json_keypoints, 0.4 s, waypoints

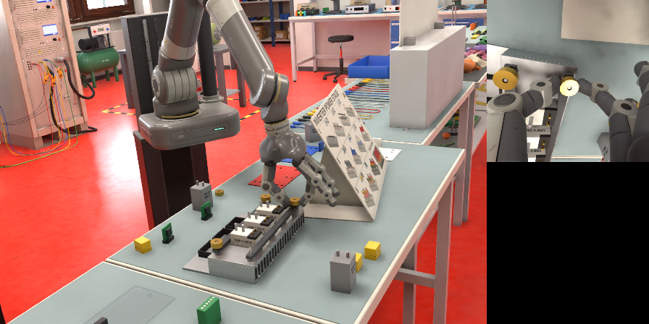R 592 113 77, 10 12 -99, 64 75 16, 18, tips 0 -21 174, 30 97 175, 0 21 177, -30 99 175. Base. Camera 1642 -448 606, -87 36 -34, 41 91 -8
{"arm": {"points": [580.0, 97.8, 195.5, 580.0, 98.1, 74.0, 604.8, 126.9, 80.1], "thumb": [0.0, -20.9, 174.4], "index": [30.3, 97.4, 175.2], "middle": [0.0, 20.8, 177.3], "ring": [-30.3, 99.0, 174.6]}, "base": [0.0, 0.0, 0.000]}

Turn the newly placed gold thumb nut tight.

{"arm": {"points": [573.5, 104.6, 196.3, 580.9, 108.0, 75.9, 602.2, 118.3, 79.9], "thumb": [0.0, 8.4, 159.9], "index": [30.3, 94.8, 176.2], "middle": [0.0, -24.3, 151.7], "ring": [-30.3, 94.7, 176.0]}}
